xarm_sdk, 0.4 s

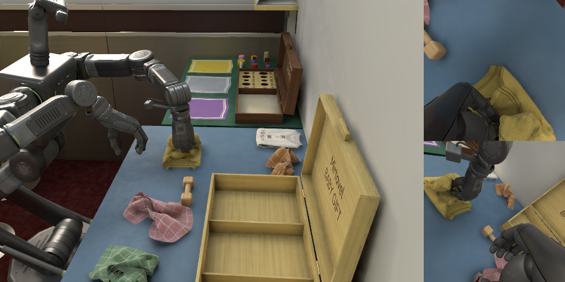R 425 -297 972, 0 0 -100, 92 39 0, 42, tips 15 18 124, 21 75 125, 4 75 125, -12 76 121, -28 78 109. L 542 -40 855, 1 70 -72, -7 72 69, 0, tips 10 -41 124, 19 -52 125, 5 -55 127, -13 -47 122, -27 -49 110. Base. Camera 767 -1340 1561, -8 88 -47, 100 8 -1
right.set_servo_cartesian([424.7, -297.1, 971.7, 180.0, 0.0, 113.2])
right.set_gripper_position(369)
right.move_thumb(14.9, 18.5, 124.4)
right.move_index(21.1, 75.0, 125.4)
right.move_middle(4.4, 75.3, 125.4)
right.move_ring(-12.5, 76.2, 121.4)
right.move_little(-27.6, 77.6, 109.4)
left.set_servo_cartesian([542.5, -40.2, 855.0, 136.0, 3.2, -177.3])
left.set_gripper_position(0)
left.move_thumb(10.0, -40.7, 124.1)
left.move_index(18.8, -51.7, 125.1)
left.move_middle(4.6, -54.7, 126.7)
left.move_ring(-12.7, -47.4, 121.7)
left.move_little(-27.3, -48.7, 109.6)
base.move(0.0, 0.0, 0.0)

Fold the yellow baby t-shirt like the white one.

right.set_servo_cartesian([424.6, -296.8, 971.6, 180.0, 0.0, 113.2])
right.move_thumb(14.8, 18.8, 124.8)
right.move_index(21.1, 75.0, 124.7)
right.move_middle(4.5, 75.2, 125.4)
right.move_ring(-12.5, 76.0, 121.3)
right.move_little(-27.5, 78.1, 109.4)
left.set_servo_cartesian([542.8, -41.9, 851.2, 135.3, 3.0, -177.5])
left.move_thumb(19.1, -73.9, 107.4)
left.move_index(19.6, -35.4, 117.8)
left.move_middle(4.9, -42.1, 120.2)
left.move_ring(-12.6, -47.8, 121.5)
left.move_little(-27.1, -49.1, 109.6)
base.move(-0.1, 0.2, 0.0)
